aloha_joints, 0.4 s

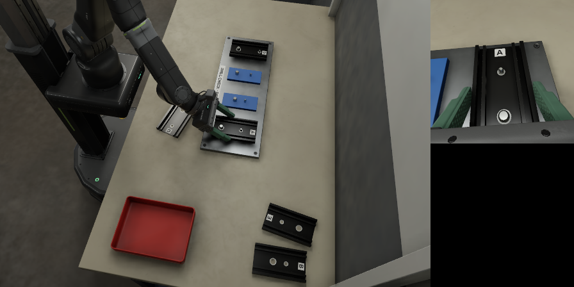R joints 31 39 102 103 24 54, 559 -177 42, 76 1 -65, 1 -100 0, 80. Torso joints 440. Base. Camera 622 -753 929, -9 49 -87, 98 18 0
[0.536, 0.678, 1.773, 1.804, 0.417, 0.944, 0.72, 0.440, 0.000, 0.000, 0.000]

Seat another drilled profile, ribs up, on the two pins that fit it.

[0.537, 0.678, 1.777, 1.821, 0.417, 0.922, 0.89, 0.440, 0.000, 0.000, 0.000]
